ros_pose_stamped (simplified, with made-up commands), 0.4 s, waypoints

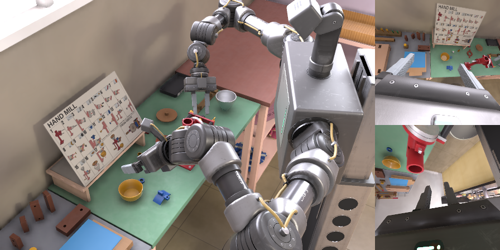R 389 -147 945, -12 69 -72, -97 -24 -7, 32. L 511 272 1116, 60 -45 -66, -60 -80 0, 110. Base. Camera 318 1047 1908, 8 -75 -65, -99 -10 0
right_pose: {position: {x: 0.3892, y: -0.1466, z: 0.9446}, orientation: {x: -0.737, y: 0.561, z: 0.274, w: 0.258}}
right_gripper: {position: 0.0322}
left_pose: {position: {x: 0.5114, y: 0.2721, z: 1.1164}, orientation: {x: 0.863, y: -0.290, z: 0.393, w: 0.131}}
left_gripper: {position: 0.1100}
base: {forward: 0.0000, left: 0.0000, turn_left: 0.000}

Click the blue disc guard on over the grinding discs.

right_pose: {position: {x: 0.4273, y: -0.0599, z: 0.8825}, orientation: {x: -0.860, y: 0.455, z: 0.167, w: 0.160}}
left_pose: {position: {x: 0.5114, y: 0.2722, z: 1.1162}, orientation: {x: 0.863, y: -0.290, z: 0.393, w: 0.131}}
base: {forward: -0.0001, left: 0.0000, turn_left: -0.001}
